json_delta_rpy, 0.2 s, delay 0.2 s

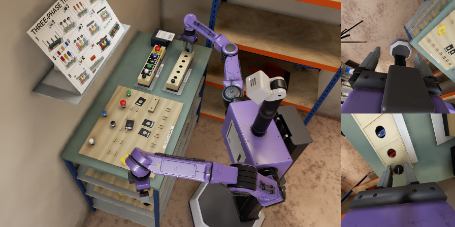R 159 -808 87, 1 11 -99, 69 -72 -7, 34. L 564 161 320, 0 0 -100, 0 -100 0, 94. Base. Camera 569 610 1397, -13 -58 -81, -98 18 3

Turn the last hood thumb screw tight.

{"right": {"position": {"x": -1.0, "y": -1.2, "z": -0.1}, "rotation": {"roll": 0.2, "pitch": 0.3, "yaw": 25.0}}}
